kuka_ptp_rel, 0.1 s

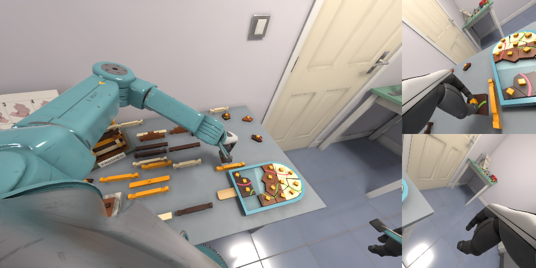R joints 106 71 -124 134 36 -78 109, 420 -340 94, 0 0 -100, 84 -55 0, 18, tips 16 24 125, 15 70 125, 7 44 74. L joints 97 42 -112 120 39 -61 82, 478 128 89, 0 1 -100, -97 25 0, 3, tips 15 -33 124, 16 -58 126, 7 -44 69. Torso joints 295. Base. Head 32 46. Camera 141 43 551, 59 37 -72, 53 -85 0

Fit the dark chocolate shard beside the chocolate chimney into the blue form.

R: PTP_REL {A1 -0.10, A2 -0.04, A3 -0.05, A4 -0.06, A5 -0.10, A6 0.06, A7 0.07}
R: GRIP(17.7)
L: PTP_REL {A1 0.94, A2 -1.18, A3 -1.16, A4 -0.27, A5 1.99, A6 4.88, A7 -6.31}
L: GRIP(0.0)
